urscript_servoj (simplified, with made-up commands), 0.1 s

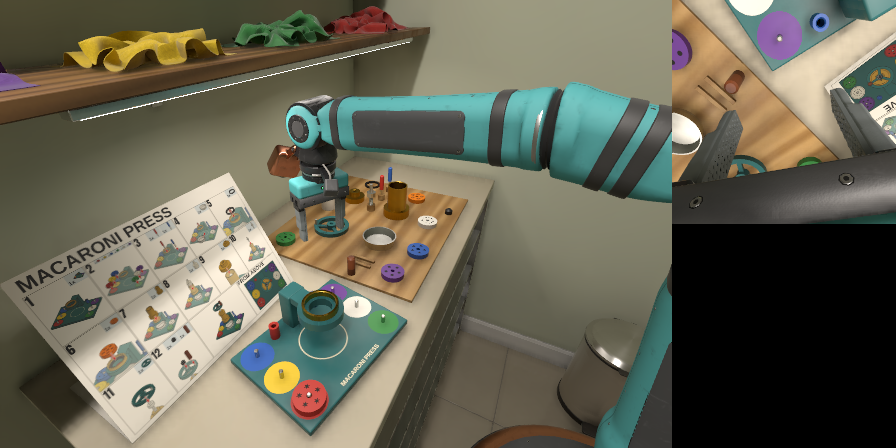R joints 12 1 95 0 83 20, 659 -124 169, 0 1 -100, 53 85 1, 76. Camera 337 404 559, 41 -75 -52, -89 -46 -4
servoj([0.2071, 0.0208, 1.6658, 0.0059, 1.4504, 0.3500])
rq_move(78)

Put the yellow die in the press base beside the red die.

servoj([0.2993, 0.1020, 1.5914, -0.0010, 1.4496, 0.3892])
